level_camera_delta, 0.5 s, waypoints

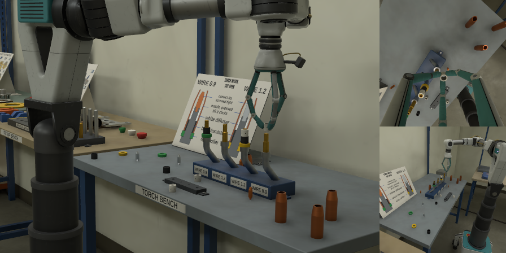R 214 277 1671, 0 100 0, -76 0 -65, 14, tips 0 -11 198, 13 8 199, -13 7 200. Base. Camera 482, 0 17 99, 100 -1 0

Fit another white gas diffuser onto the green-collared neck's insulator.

R412476635500500501486t500510497i481492493m520491492 B500500500
